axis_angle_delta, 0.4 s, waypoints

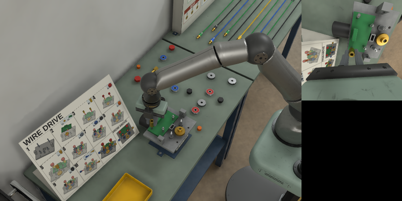R 505 349 142, 0 0 -100, -97 -26 0, 18. Base. Camera 43 991 1249, 37 -51 -78, -82 -58 -1

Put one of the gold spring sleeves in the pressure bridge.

position: 0.0 0.0 -1.0; rotation: 0.16 0.96 0.22 0.1; gripper: 0.0
base: 0.0 0.0 0.0
